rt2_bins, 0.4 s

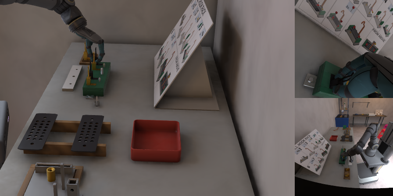R 483 155 51, 4 -3 -100, 77 -64 5, 8, tips 12 27 105, 21 48 106, 6 48 106. Base. Camera 320 -1296 602, 21 88 -43, 97 -22 3

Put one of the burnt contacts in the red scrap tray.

0 128 128 128 128 128 128 255 129 133 128 127 126 127 128 127 127 128 128 128
